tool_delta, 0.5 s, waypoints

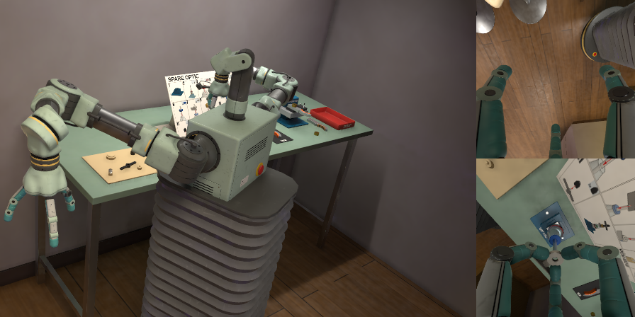R 47 825 2053, 0 100 0, 34 0 94, 21, tips 0 -19 132, 16 9 132, -16 9 132. L -327 730 980, 0 100 0, 47 0 88, 142, tips 0 82 147, 71 -41 147, -71 -41 147. Base. Camera 987, 8 45 89, 98 -18 0

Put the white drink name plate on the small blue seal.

R500499546500500500485t500503498i497498498m505497497 L500500500 B500500500
